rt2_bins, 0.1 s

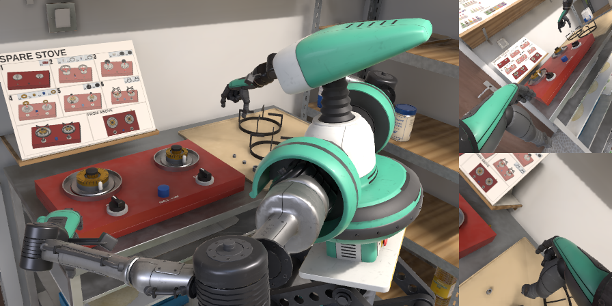R 505 -408 161, 16 -5 -99, 97 -17 17, 49, tips 15 3 125, 15 90 126, 6 43 74, -10 40 66, -22 39 60. L 478 382 120, 23 -32 -92, -52 76 -39, 90, tips 15 6 125, 21 -99 126, 4 -99 125, -12 -100 122, -28 -99 104. Base. Camera -115 938 729, 38 -81 -44, -89 -44 5

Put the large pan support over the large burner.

0 124 110 127 128 126 136 124 128 128 128 128 128 128 128 128 128 128 128 128 128 128 128 128 128 128 128 128 128 16 128 128 128 128 128 128 128 128 128 128 128 128 128 128 128 128 128 128
